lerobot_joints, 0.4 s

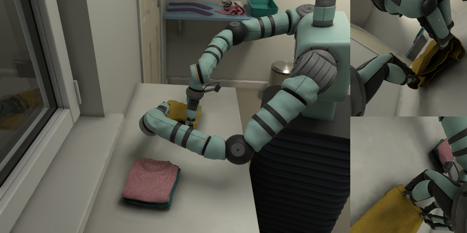R joints 97 -3 -84 59 102 -74 6, 436 197 858, 23 -39 -89, -5 91 -41, 0, tips 12 37 102, 16 43 105, 4 45 104. L joints 35 37 -9 74 131 -90 -58, 539 202 858, 19 -50 -84, -3 85 -52, 0, tips 12 -31 105, 18 -42 105, 2 -39 105. Torso joints 230. Base. Camera 200 1105 1542, 25 -78 -58, -95 -32 1
{"right_j1.pos": 97.0, "right_j2.pos": -3.5, "right_j3.pos": -84.3, "right_j4.pos": 59.1, "right_j5.pos": 101.5, "right_j6.pos": -74.1, "right_j7.pos": 5.9, "right_grip.pos": 0, "right_thumb_x.pos": 11.6, "right_thumb_y.pos": 37.1, "right_thumb_z.pos": 102.5, "right_index_x.pos": 15.9, "right_index_y.pos": 43.4, "right_index_z.pos": 104.6, "right_middle_x.pos": 3.5, "right_middle_y.pos": 44.6, "right_middle_z.pos": 104.1, "left_j1.pos": 35.4, "left_j2.pos": 36.6, "left_j3.pos": -8.6, "left_j4.pos": 74.4, "left_j5.pos": 131.1, "left_j6.pos": -90.5, "left_j7.pos": -57.8, "left_grip.pos": 0, "left_thumb_x.pos": 12.2, "left_thumb_y.pos": -31.3, "left_thumb_z.pos": 105.2, "left_index_x.pos": 17.5, "left_index_y.pos": -41.9, "left_index_z.pos": 105.4, "left_middle_x.pos": 2.0, "left_middle_y.pos": -38.9, "left_middle_z.pos": 105.4, "t1.pos": 230.1, "forward.pos": 0.0, "left.pos": 0.0, "turn_left.pos": 0.0}

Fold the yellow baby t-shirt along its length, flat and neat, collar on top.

{"right_j1.pos": 95.3, "right_j2.pos": -5.4, "right_j3.pos": -84.8, "right_j4.pos": 56.3, "right_j5.pos": 100.3, "right_j6.pos": -72.8, "right_j7.pos": 3.8, "right_grip.pos": 0, "right_thumb_x.pos": 14.6, "right_thumb_y.pos": 48.9, "right_thumb_z.pos": 97.2, "right_index_x.pos": 16.3, "right_index_y.pos": 33.1, "right_index_z.pos": 100.0, "right_middle_x.pos": 3.9, "right_middle_y.pos": 40.9, "right_middle_z.pos": 102.1, "left_j1.pos": 34.7, "left_j2.pos": 35.0, "left_j3.pos": -7.5, "left_j4.pos": 70.7, "left_j5.pos": 132.4, "left_j6.pos": -91.3, "left_j7.pos": -61.6, "left_grip.pos": 0, "left_thumb_x.pos": 15.1, "left_thumb_y.pos": -53.8, "left_thumb_z.pos": 95.5, "left_index_x.pos": 16.1, "left_index_y.pos": -26.7, "left_index_z.pos": 98.4, "left_middle_x.pos": 4.1, "left_middle_y.pos": -31.8, "left_middle_z.pos": 101.9, "t1.pos": 230.1, "forward.pos": 0.0, "left.pos": 0.0, "turn_left.pos": 0.0}
